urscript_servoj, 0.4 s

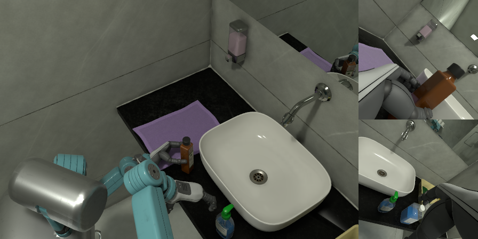R joints 143 8 -82 99 -90 98 -89, 466 37 317, 0 0 -100, 100 0 0, 96, tips 15 -12 123, 21 106 124, 4 106 125. L joints -3 0 30 131 44 -26 60, 505 376 90, 90 -45 2, -45 -90 0, 36, tips 15 -19 124, 21 -69 125, 4 -70 125. Torso joints 145. Base. Camera 408 -455 1235, 6 66 -75, 99 -14 -4
servoj([2.4897, 0.1381, -1.4248, 1.7238, -1.5686, 1.7151, -1.5563]) # right
rq_move(0) # right
set_thumb([0.015, -0.012, 0.123]) # right
set_index([0.021, 0.106, 0.124]) # right
set_middle([0.004, 0.106, 0.125]) # right
servoj([-0.0584, -0.0068, 0.5235, 2.2813, 0.7683, -0.4510, 1.0464]) # left
rq_move(160) # left
set_thumb([0.015, -0.019, 0.124]) # left
set_index([0.021, -0.069, 0.125]) # left
set_middle([0.004, -0.070, 0.125]) # left
set_torso([0.145])
set_base([0.000, 0.000, 0.0000])

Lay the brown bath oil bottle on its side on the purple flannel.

servoj([2.4893, 0.1388, -1.4250, 1.7256, -1.5687, 1.7149, -1.5552]) # right
servoj([-0.0512, 0.0053, 0.5287, 2.3140, 0.7075, -0.4909, 1.1129]) # left
rq_move(199) # left
set_thumb([0.018, -0.051, 0.115]) # left
set_index([0.020, -0.049, 0.119]) # left
set_middle([0.004, -0.060, 0.122]) # left
